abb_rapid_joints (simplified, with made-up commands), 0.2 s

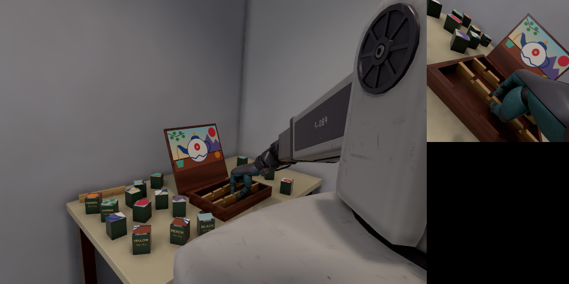R joints 25 69 119 51 -54 -86, 666 -142 26, 15 10 -98, 81 56 18, 6, tips 15 37 122, 23 60 122, 4 56 123, -7 29 65, -17 30 57. Torso joints 690. Base. Camera -21 249 390, 90 -38 -22, -38 -92 4
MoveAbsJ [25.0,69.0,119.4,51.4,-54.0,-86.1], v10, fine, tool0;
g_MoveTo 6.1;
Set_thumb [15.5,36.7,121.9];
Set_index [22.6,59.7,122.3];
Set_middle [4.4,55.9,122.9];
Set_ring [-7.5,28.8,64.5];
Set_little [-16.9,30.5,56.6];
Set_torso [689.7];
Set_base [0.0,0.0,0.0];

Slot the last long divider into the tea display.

MoveAbsJ [25.0,69.6,117.3,51.1,-54.4,-85.7], v50, fine, tool0;
g_MoveTo 6.9;
Set_thumb [15.5,36.7,121.6];
Set_index [22.5,59.7,122.1];
Set_middle [4.0,55.9,122.7];
Set_ring [-8.0,28.8,63.6];
Set_little [-16.1,30.5,57.4];
Set_base [-0.1,0.1,0.0];
